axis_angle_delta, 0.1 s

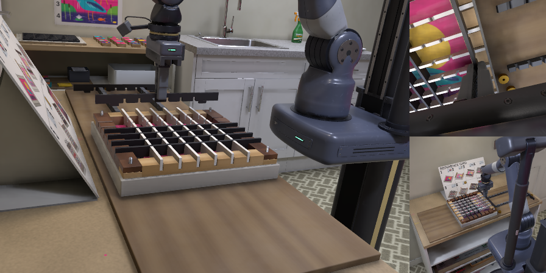R 515 11 112, 0 -1 -100, 6 -100 1, 4. Base. Camera 740 858 329, -35 -87 -34, -94 34 9

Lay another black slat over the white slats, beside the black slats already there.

position: -0.3 4.6 -0.3; rotation: 0.52 0.85 -0.02 0.5; gripper: 0.0
base: 0.0 0.0 0.0
